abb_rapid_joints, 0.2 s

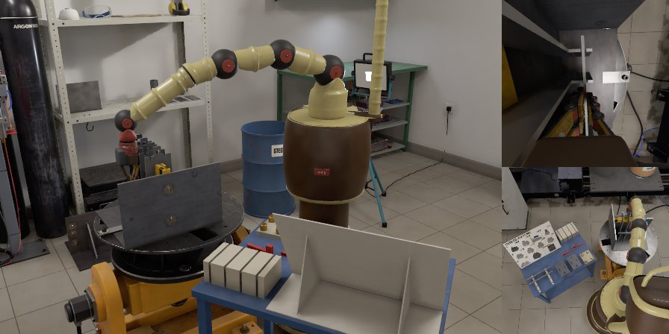R joints 57 70 15 36 0 58 -104, 476 -689 750, 0 -1 -100, 73 -68 1, 4. Torso joints 225. Base. Camera 1953 131 1439, -91 -22 -34, -23 97 -1
MoveAbsJ [57.1,70.1,14.7,36.2,-0.2,58.0,-103.7], vmax, fine, tool0;
g_MoveTo 4.5;
Set_torso [225.3];
Set_base [0.0,0.0,0.0];

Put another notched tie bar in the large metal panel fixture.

MoveAbsJ [57.1,70.3,14.7,36.1,-0.2,58.2,-103.2], vmax, fine, tool0;
g_MoveTo 20.5;
Set_base [-0.1,-0.2,0.0];
